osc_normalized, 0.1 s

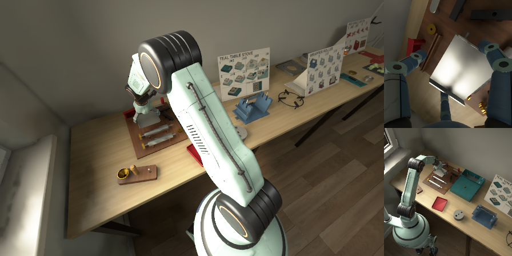R 636 -52 109, 37 -11 -92, -89 26 -38, 112, tips 0 -52 150, 65 27 148, -65 26 148. Base. Camera 25 157 700, 46 -43 -78, -69 -73 0

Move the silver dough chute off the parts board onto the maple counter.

[0.061, 0.131, 0.003, -0.013, -0.041, 0.007, -0.37, 0.000, 0.000, 0.000, 0.000, 0.000, 0.000, 0.000, 0.000, 0.000, 0.000, 0.000, 0.000]
